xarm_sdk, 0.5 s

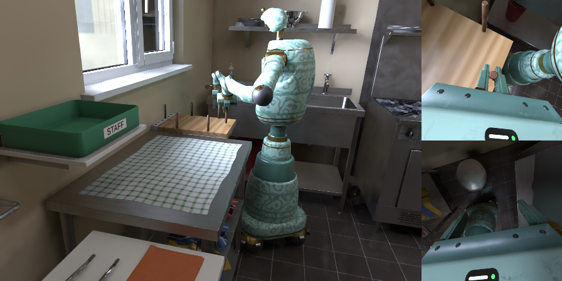R 465 -242 900, 0 0 -100, 0 -100 0, 110. L 300 202 984, 12 -56 -82, -97 -23 1, 13. Base. Camera -38 1885 1413, 23 -91 -34, -97 -26 3
right.set_servo_cartesian([465.3, -241.8, 900.2, -180.0, 0.1, 0.0])
right.set_gripper_position(850)
left.set_servo_cartesian([300.3, 202.3, 983.7, 179.6, -35.1, -76.7])
left.set_gripper_position(99)
base.move(0.0, 0.0, 0.0)

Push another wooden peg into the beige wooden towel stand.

right.set_servo_cartesian([465.5, -241.7, 900.3, -180.0, 0.0, 0.0])
left.set_servo_cartesian([275.8, 203.4, 979.9, 179.8, -35.1, -81.5])
left.set_gripper_position(0)
base.move(0.2, 0.0, 0.0)
